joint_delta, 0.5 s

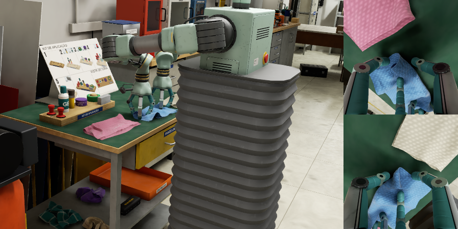R joints 72 43 -98 109 -137 90 43, 436 -207 818, 0 0 -100, -100 1 0, 53, tips 0 -36 146, 30 17 146, -29 17 146. L joints 78 5 -105 88 -129 88 61, 447 -42 818, 0 1 -100, 100 0 0, 55, tips 0 35 146, 31 -18 146, -30 -19 147. Torso joints 402. Base. Camera -470 1428 1382, 44 -85 -31, -88 -48 6

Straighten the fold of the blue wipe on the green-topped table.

R510501499510503511500505t500500500i500500500m495507502 L508500501508502508501499t500500500i500500500m501500500 B500500500
